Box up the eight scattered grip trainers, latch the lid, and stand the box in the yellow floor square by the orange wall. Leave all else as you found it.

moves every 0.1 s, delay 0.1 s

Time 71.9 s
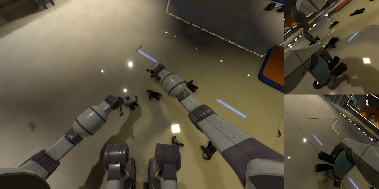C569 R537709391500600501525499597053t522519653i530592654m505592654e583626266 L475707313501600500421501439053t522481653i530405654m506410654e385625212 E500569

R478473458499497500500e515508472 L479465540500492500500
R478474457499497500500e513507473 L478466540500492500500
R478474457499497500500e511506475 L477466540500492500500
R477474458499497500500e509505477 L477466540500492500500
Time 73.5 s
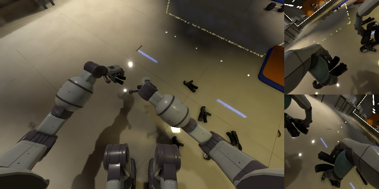C569 R506671331500600501510499599053t522519653i530592654m506592655e593634232 L451670356500600500442500419053t521481653i530405654m506410654e380619236 E500569

hold
hold
hold
B499500499
B499500495
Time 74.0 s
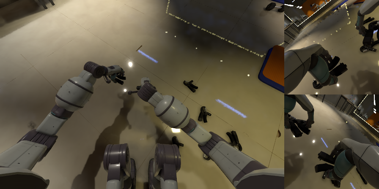C569 R505670329500600500510500600053t522519653i530592654m506592655e593634232 L451670355500600500442500419053t521481653i530405654m506410654e380619236 E500569

B499501489
B498501482
B497502476
B496502470
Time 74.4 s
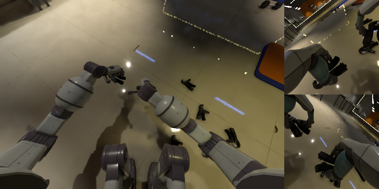C569 R505670329500600500510500600053t522519653i530592654m506592655e592634233 L451670355500600500442500419053t521481653i530405654m506410654e380619235 E500569

B496502464
B495503459
B495503453
B494504448
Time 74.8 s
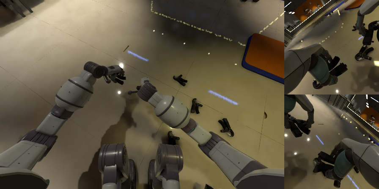C569 R505670329500600500510500600053t522519653i530592654m506592655e592634234 L451670355500600500442500419053t521481653i530405654m506410654e379619234 E500569

B494504443
B493504439
B492504434
B492505430
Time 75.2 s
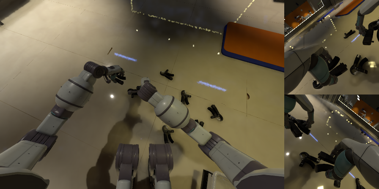C569 R505670329500600500510500600053t522519653i530592654m506592655e591634235 L451670355500600500442500419053t521481653i530405654m506410654e379619234 E500569

B491506426
B491506423
B491506420
Rt502526495m500490497 B491506417
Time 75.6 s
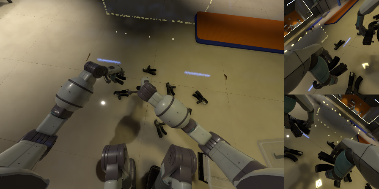C569 R505670329500600500510500600053t522519653i530592654m506592655e591634235 L451670356500600500442500419053t521481653i530405654m506410654e379620233 E500569

B490506415
B490506413
B490506412
B490506411
